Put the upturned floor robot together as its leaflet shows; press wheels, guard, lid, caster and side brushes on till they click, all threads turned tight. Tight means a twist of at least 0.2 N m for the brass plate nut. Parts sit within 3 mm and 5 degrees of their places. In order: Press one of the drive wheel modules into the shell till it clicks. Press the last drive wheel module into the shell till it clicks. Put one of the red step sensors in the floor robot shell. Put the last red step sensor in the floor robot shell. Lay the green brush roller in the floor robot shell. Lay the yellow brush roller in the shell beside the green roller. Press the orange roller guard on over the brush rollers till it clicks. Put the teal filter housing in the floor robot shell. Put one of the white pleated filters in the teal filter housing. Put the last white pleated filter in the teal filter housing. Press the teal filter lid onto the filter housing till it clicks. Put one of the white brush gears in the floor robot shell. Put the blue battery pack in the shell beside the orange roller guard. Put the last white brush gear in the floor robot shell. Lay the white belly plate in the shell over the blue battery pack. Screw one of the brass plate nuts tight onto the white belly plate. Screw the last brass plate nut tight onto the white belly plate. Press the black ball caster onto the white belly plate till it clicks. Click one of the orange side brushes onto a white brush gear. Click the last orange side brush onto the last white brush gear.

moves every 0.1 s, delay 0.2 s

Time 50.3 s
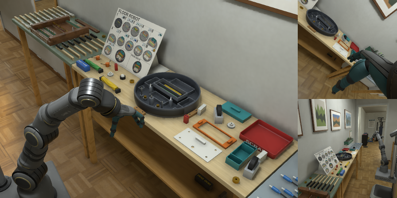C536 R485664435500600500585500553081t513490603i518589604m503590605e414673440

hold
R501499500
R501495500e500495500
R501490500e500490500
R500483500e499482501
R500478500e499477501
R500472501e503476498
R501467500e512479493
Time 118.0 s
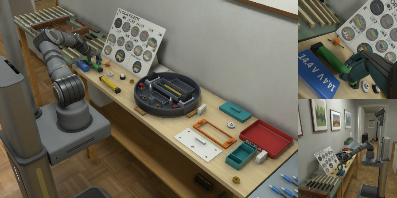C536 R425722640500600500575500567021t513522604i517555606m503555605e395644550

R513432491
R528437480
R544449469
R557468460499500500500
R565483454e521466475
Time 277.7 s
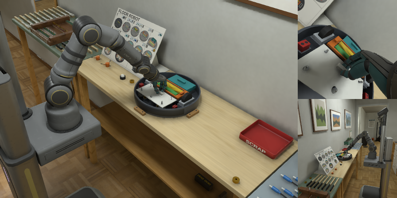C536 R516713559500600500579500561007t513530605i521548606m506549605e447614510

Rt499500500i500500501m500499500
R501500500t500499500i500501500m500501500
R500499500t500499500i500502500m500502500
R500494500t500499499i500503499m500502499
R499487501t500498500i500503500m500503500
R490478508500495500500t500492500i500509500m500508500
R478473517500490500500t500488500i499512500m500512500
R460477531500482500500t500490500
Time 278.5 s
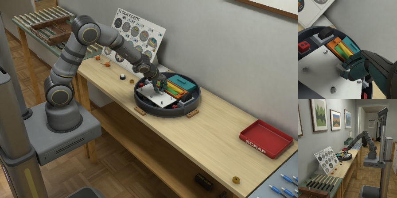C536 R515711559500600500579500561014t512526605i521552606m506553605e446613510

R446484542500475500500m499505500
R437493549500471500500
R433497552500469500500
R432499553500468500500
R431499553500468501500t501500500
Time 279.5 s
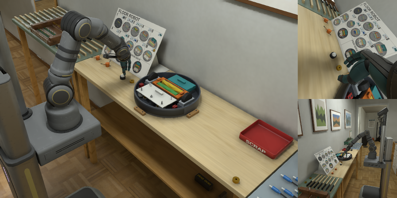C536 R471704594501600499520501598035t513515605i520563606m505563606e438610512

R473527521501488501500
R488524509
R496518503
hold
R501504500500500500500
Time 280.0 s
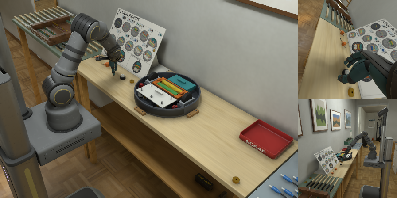C536 R457713605500600500498500600035t513515605i520563606m505563606e444615520

hold
hold
hold
hold
B507493500
R500500499 B518482501
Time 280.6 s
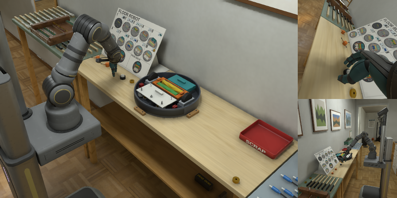C536 R457714605500600500498500600035t513515605i520563606m505563606e446616521

B528471502
B534466502
B533467501
B527473501
B515484501
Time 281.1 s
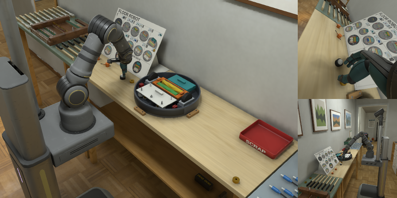C536 R473714603500600500497500600035t513515605i520563606m505563606e460616520

hold
hold
hold
hold
hold
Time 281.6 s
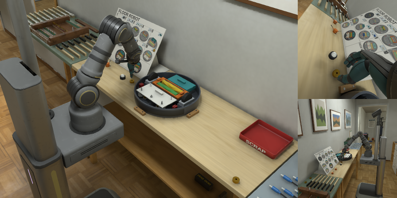C536 R480714603500600500497500600035t513515605i520563606m505563606e470616519

R500504500t500499500i500501500m500502500
R499509500
R498519501
R498526501
R499527501
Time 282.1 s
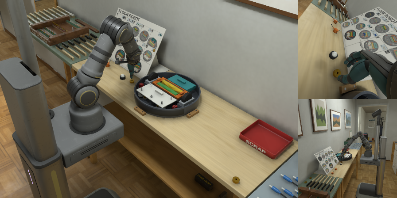C536 R480716603500600500497500600037t513515605i520564606m505565606e471617519

R499523500
R500516500
R500510499
hold
hold
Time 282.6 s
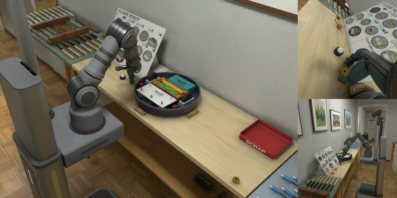C536 R479725603500600500497500600038t513515605i520564606m505565606e476622522

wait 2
R501500499t500506500i500494500m500495500
R502500499
R503500498i500494500m500494500
R503500498t500505500i500494500m500494500
Rt500504500i500494500m500494500
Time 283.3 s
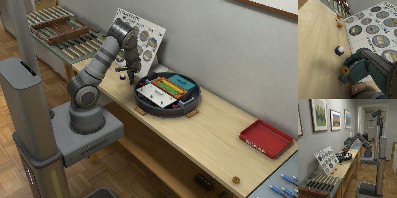C536 R480726603500600500497500600030t513518605i520560606m505562606e477623523

Rt500504500i500494500m500494500
Rt500499500i500499500m500494500
R501500500t500504499i500498499m500498499
Rt501509498i499496499m500498498
Rt501512497i499495498m500498498
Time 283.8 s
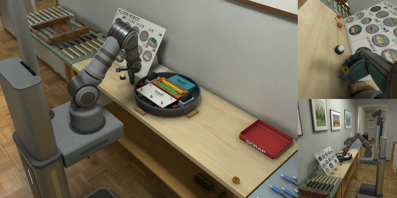C536 R480726603500600500497500600021t513521605i520554606m505555606e477623522

Rt500509498i499496499
Rt500508498i500496499m500495499
R500499499
R500494499
R500486499
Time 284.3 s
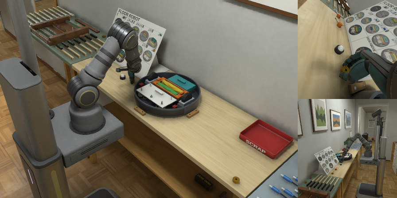C536 R480726603500600500497500600018t513523604i520553605m505555605e477623522

R501472500
R502458499500498500500
R504446495500490500500
R508442490500480500500
R513453485500469500500t501509498i499496499m500495498
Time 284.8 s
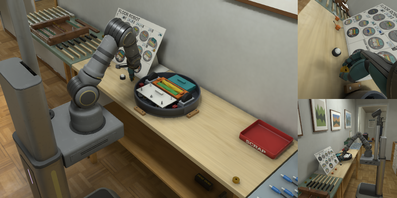C536 R480719603500600500497500600018t513523604i521553605m505555606e473619520

R516470482500461500500t501510498
R518485480500456500500t501511497i499495498m500494497
R519494479500454500500
R519498479500454500500
R519500478500454501500e527525506
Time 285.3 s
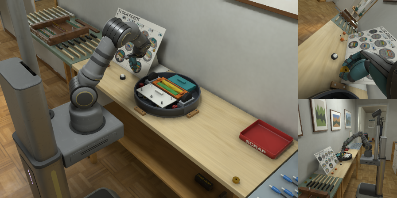C536 R484703598500600500459500591018t513524604i520552605m505555606e475617511

R519500478500454501500
R519500478500454501500
R518500479500454500500
R518500479500454500500
R518500479499454500500
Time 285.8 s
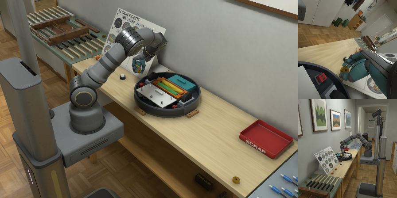C536 R491703589500600500414500550018t513524604i520552605m506555605e486626513

R518501479499453500500
R518501479499454500500
R518501479499454500500
R517501480499455499500
R516502481499458499500
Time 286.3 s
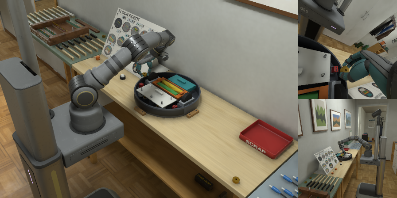C536 R498703581500600500400500490018t513524604i520552605m506555605e490635520

R513505485500465500500
R510508488500473500500
R506509493
R503508496
hold
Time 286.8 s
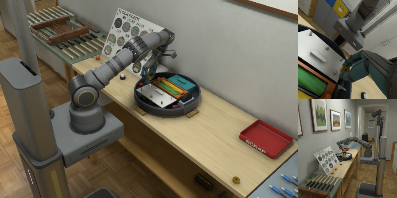C536 R504704575500600500419500441018t513524604i520552605m506555605e490639524

R501503499
R501501500500499500500
hold
hold
hold
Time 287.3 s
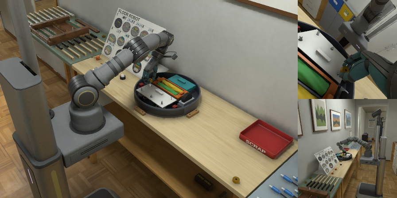C536 R505706574500600500423500436018t513524604i520552605m506555605e490640525

hold
R500501500
R501502500500500499500
R502502500
R502503500
R502504500
R501505500
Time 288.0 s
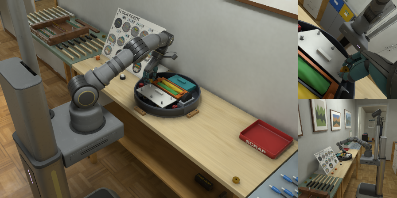C536 R505707574501600500424501435018t513524604i520552605m506555605e490640525

R501504500
R501503500
R501502500
R500502500t502511497i499496500
hold
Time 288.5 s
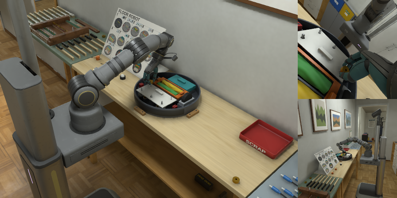C536 R506709574501600500424501436018t513524604i520552605m506555605e491641525

R500502499
R501503499
R501505499
R501506500
R500506500
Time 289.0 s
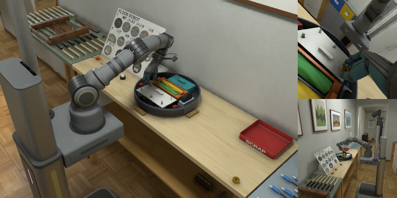C536 R506710574501600500424501436018t514524604i520553606m506555605e491642526

R500505500
hold
Rt499510497i499495498
hold
hold
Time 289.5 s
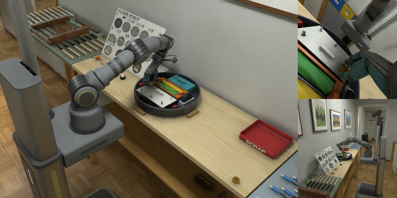C536 R506712574501600500424501435017t514524604i520553606m506555605e491642526

R500500500500512500500t500514496i499493498m499492497
R500500500501525500500t500515496m499491497
R500500500501544500500t500515495
R500500501501559499500
R499500501501570497500
R499500502500575496500
R499499502499577495500
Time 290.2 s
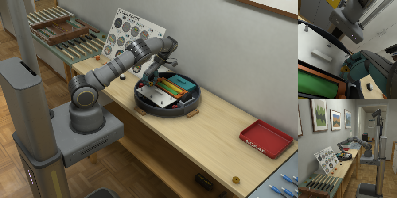C536 R506712574502600500405502468017t514525604i521553606m505555605e493640520

R500499502498577495500
R501499502497577495500
R501499502496577495500
R502499502495577497500
R503500501496577498500
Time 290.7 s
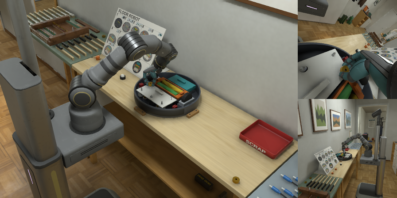C536 R505712574506600494423509563017t514524604i521552605m505554605e487625506

R503500500497577499500
R504500499498575499500
R503500498499568499500
R503499498500560499500
R502499498501554499500
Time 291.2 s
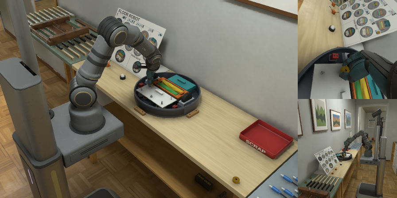C536 R505712575497599484515516598017t514524604i521552605m505554605e469612507

R502499498501551500500t499516495m500492497
R502499497500551500500e465502527
R502499497500552500500
R502499497499558499500
R502499496498565499500
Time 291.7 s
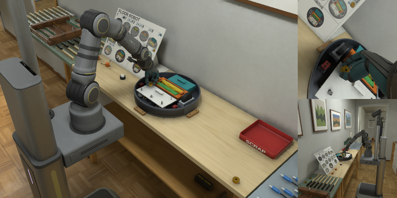C536 R505712575487599492578515561017t513524604i521552605m505555605e453609518

R502499496498572499500
R501499496498575499500
R500499496498577499500
R499500496498577500500
R498500497498577500500
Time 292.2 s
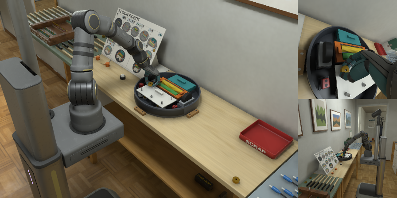C536 R506712575485599505597516479017t513524604i521552606m505555605e443614530

R498500497499576501500
R497500498499576501500
R497500498500576501500
R497500499500576501500e525529518
R497499500500574501500
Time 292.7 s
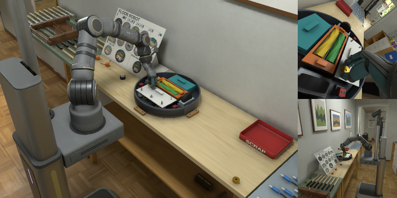C536 R506712574496599515531515406017t513524604i521552605m505555605e444626545

R497499500500564501500
R498499501500551501500
R498499501500532501500
R499499501501517501500
Ri498493497
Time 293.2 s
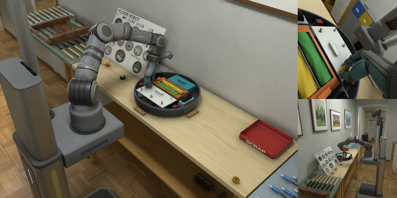C536 R506712574509599511442515420017t513524604i521552605m505555605e454635549

R499499501501502500500
hold
hold
R500499500500500500500
hold
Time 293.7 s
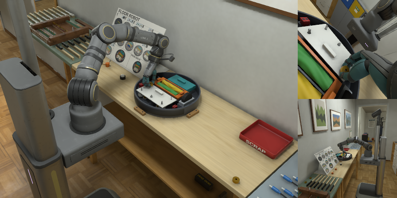C536 R506712574510599510430514430017t513524604i520552605m505555605e455636549

hold
hold
R500499499500500500500
hold
hold
R500499500
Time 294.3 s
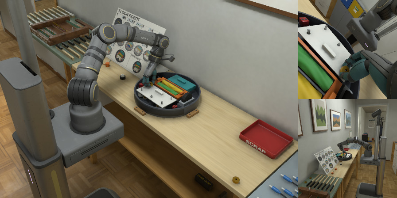C536 R506712574510599509429513430017t513524604i520552605m505555605e456636549

hold
R500499500501498499500t500508498i499497499m500496499
R499499501501496499500t500499500i500499500m500499500
R499499501501493499500i500501500m500501500
R499499502501489499500t500499500i500502500m500502500
R500499501501481500500t500499500i500502500m500503500
R500499500501470500500t499498500i500502500m500503500
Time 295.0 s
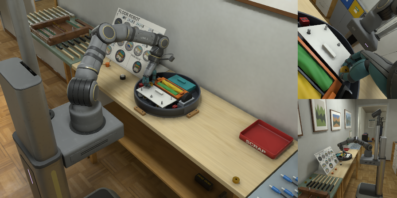C536 R505712574510599510431514429020t513522605i520553605m505555605e455636549

R501499499500456500500t499497500i500503500
R502498499500441499500t499497500
R502498499500431499500t500498500
R502498500500425500500i500502500m500501500
R502499500500423500500
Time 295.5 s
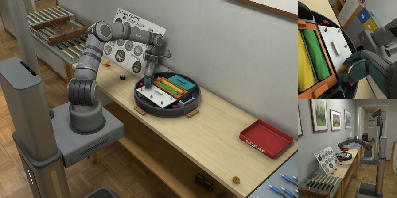C536 R505712574505599514467515407027t513519605i521557605m505559605e451633549

R502499500499421500500
R502499500500421499500
R501499501500421499500i499501500
R500500501500421499500
R500500501500421500500
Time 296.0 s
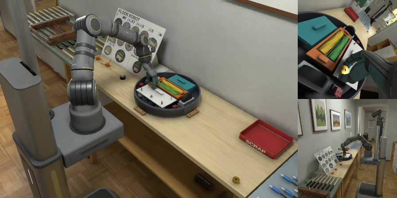C536 R506711574490599512562515423029t513518605i521559605m505560605e442622541

R499500501500424500500
R499499501500428500500
R500499501501433500500
R501499501501439499500
R502498500501445499500
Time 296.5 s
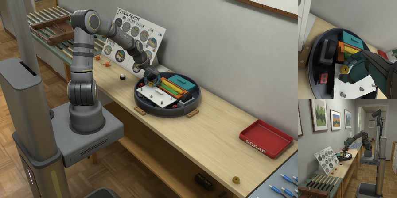C536 R505712574484599497598516515030t513518605i520560605m505560605e445612525

R502498500501449499500
R501498500501449500500
R501498500501448500500
R501498501502444501500
R500497502502438501500
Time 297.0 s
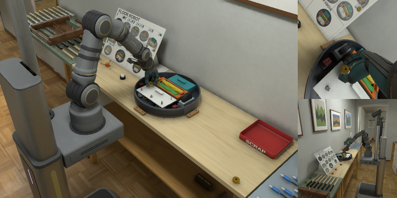C536 R505712574492599486559516579030t513518605i520560605m505560605e458609514

R500497502502431502500
R500497501502425502500
R500498500501423502500
R500499499501422502500
R500499498500422501500
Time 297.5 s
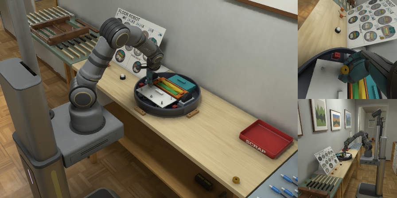C536 R505712574504599484480516597030t513518605i520560605m505560605e475615505

R500500498500422501500
R501500498500423501500
R501500498499423501500
R501501498499423500500
R501501498499422500500
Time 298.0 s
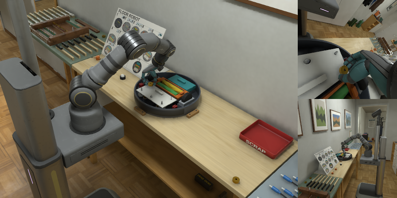C536 R505711574515599496406515530030t513518605i520560605m505560605e488628510

R500501498499425500500
R500501499499436500500
R500500499499451500500
R500500499499470500500
hold
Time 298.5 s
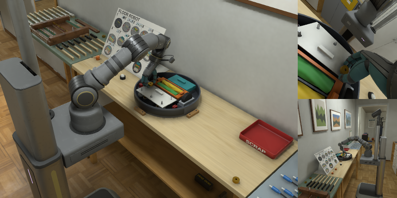C536 R505712574511599510425515436030t513518605i520560605m505560605e490636520

hold
hold
hold
Rt500501500
R500500500500501500500t500506500i500495500m500495500
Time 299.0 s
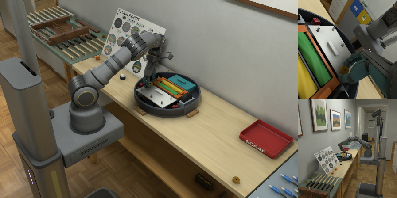C536 R505712574508599512445515418030t513518605i520560605m505560605e489636522

R500500500500502500500
R500500500500506500500t500505500
R500500500500512500500t500499500i500495500m501495500
R500499500500524500500i500499500m501495500
R500499500500536500500t500505499m500499500
R501499501501552500500t501513497i500497499m499497498
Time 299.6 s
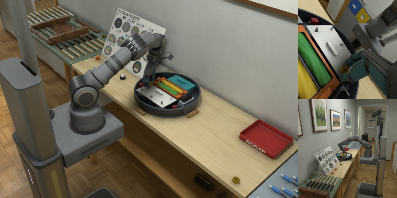C536 R505712574509599512440515421022t513521605i520556605m505555605e489636522

R501500501501564500500t501518495i499493498m499493496
R500500501500572500500i499492497m499491495
R500499501500576501500i499491497m500490496
R500499501500578501500
R501499501501578501500t502516495i499493498
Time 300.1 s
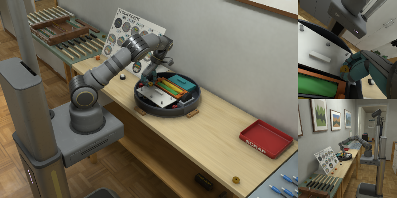C536 R505712574515599504404516476019t512524604i520554605m505555605e490634517

R502499501501578500500
R502499501501578500500
R502499500500578500500
R502499500500578501500
R502500499500578500500
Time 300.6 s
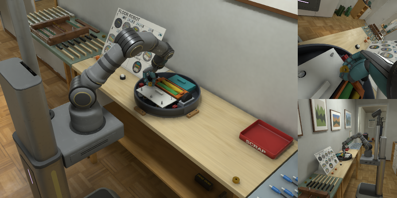C536 R505712574511599489431515571018t512523604i520554605m506555605e484622506

R502500499501577500500
R502500499501569499500
R502499498501560499500
R501499499501552500500
R501499499501548500500
